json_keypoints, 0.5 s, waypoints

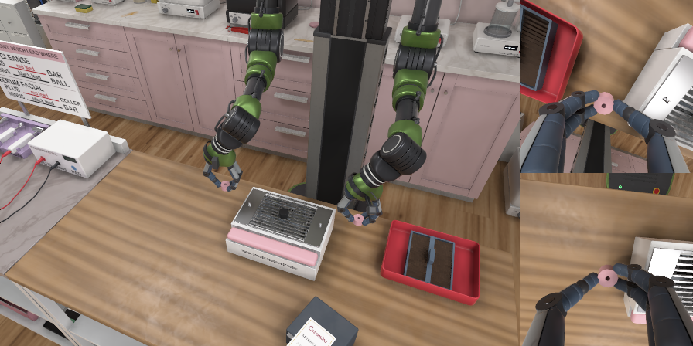R 517 -200 122, 0 0 -100, -19 98 0, 18, tips 0 -18 144, 12 18 146, -12 17 146. L 497 192 119, 0 1 -100, 36 -93 -1, 18, tips 0 17 144, 12 -18 146, -12 -19 146. Base. Camera 1162 241 887, -65 -32 -69, -40 91 -5
{"right": {"points": [517.3, -200.0, 241.9, 521.0, -218.4, 121.8, 513.5, -180.7, 122.0], "thumb": [0.0, -18.3, 144.2], "index": [11.5, 18.0, 145.9], "middle": [-11.5, 16.6, 145.7]}, "left": {"points": [497.9, 191.7, 239.1, 504.1, 174.7, 118.9, 490.6, 210.1, 119.2], "thumb": [0.0, 16.6, 144.1], "index": [11.5, -18.1, 146.3], "middle": [-11.5, -18.6, 146.3]}, "base": [0.0, 0.0, 0.000]}

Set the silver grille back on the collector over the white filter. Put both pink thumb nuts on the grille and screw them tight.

{"right": {"points": [528.7, -156.5, 263.4, 538.9, -161.0, 143.3, 517.8, -151.2, 143.4], "thumb": [0.0, -3.6, 138.4], "index": [11.5, 5.0, 140.9], "middle": [-11.5, 4.6, 141.7]}, "left": {"points": [521.3, 140.7, 263.7, 530.9, 134.6, 143.7, 512.2, 147.9, 143.7], "thumb": [0.0, 0.3, 137.0], "index": [11.5, -2.9, 140.6], "middle": [-11.5, -3.4, 140.6]}}
